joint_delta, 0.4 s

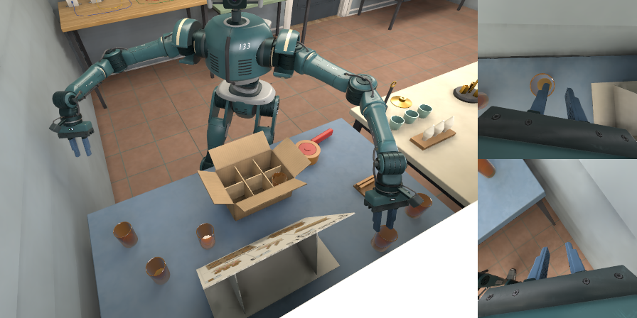R joints 70 62 -66 69 -94 71 -19, 577 -460 132, 35 14 -93, 38 -92 0, 32. L joints 87 63 -96 49 -93 59 17, 568 634 132, 37 21 -90, 49 -87 0, 32. Torso joints 349. Base. Camera 1081 358 891, -63 -22 -74, -31 95 -2

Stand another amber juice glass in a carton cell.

L495494500487500492498500 B500500500
